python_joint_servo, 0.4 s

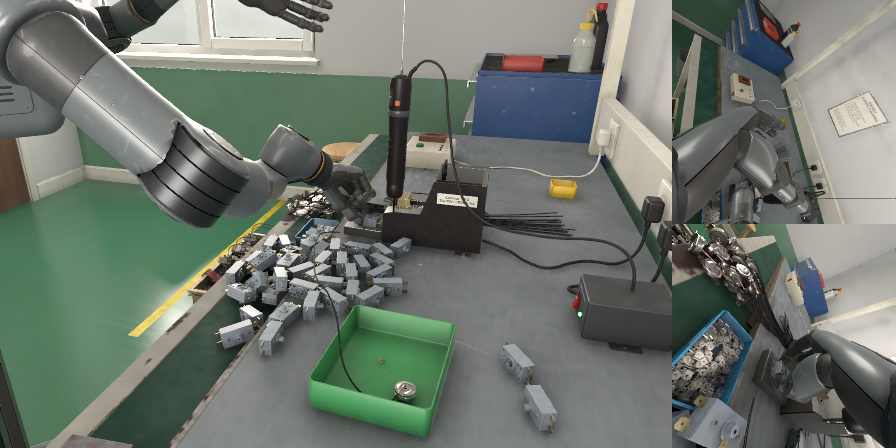R joints 33 46 -66 101 -5 -52 46, 607 -122 34, 39 -31 -87, 81 56 16, 1, tips 19 45 121, 27 80 125, 6 44 75, -13 40 67. L joints 45 62 -22 119 -124 56 -48, 577 37 431, 39 -91 -18, -82 -42 39, 96, tips 17 13 122, 29 -106 123, 6 -107 125, -18 -107 121. Torso joints 651. Camera 112 -948 431, 43 81 -39, 88 -47 0
right.servo_j([0.582, 0.803, -1.159, 1.756, -0.095, -0.908, 0.796])
right.gripper.move(0.001)
right.move_thumb(0.019, 0.045, 0.121)
right.move_index(0.027, 0.080, 0.125)
right.move_middle(0.006, 0.044, 0.075)
right.move_ring(-0.013, 0.040, 0.067)
left.servo_j([0.794, 1.075, -0.383, 2.077, -2.156, 0.975, -0.845])
left.gripper.move(0.096)
left.move_thumb(0.017, 0.013, 0.122)
left.move_index(0.029, -0.106, 0.123)
left.move_middle(0.006, -0.107, 0.125)
left.move_ring(-0.018, -0.107, 0.121)
torso.move(0.651)

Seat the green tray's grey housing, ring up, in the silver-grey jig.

right.servo_j([0.578, 0.799, -1.162, 1.746, -0.105, -0.899, 0.799])
right.gripper.move(0.000)
right.move_thumb(0.017, 0.053, 0.118)
right.move_index(0.026, 0.074, 0.125)
left.servo_j([0.795, 1.073, -0.385, 2.073, -2.156, 0.974, -0.848])
